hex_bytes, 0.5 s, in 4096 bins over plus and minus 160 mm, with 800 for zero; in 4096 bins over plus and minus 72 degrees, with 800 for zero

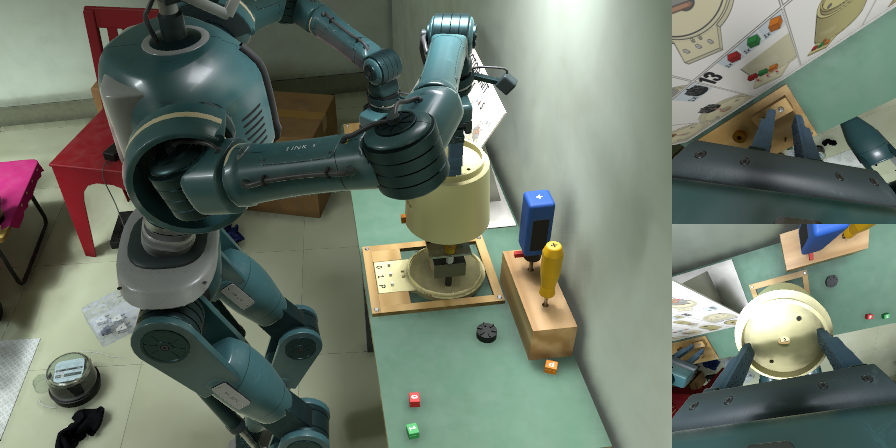R 136 668 982, 1 100 0, 7 0 -100, 89. L 46 882 1315, 0 100 1, -66 0 -75, 25. Base. Camera 1734, -4 63 77, 100 7 0

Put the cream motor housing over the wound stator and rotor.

7FD7F7BD5800800800000800800800800800800C6A800800800
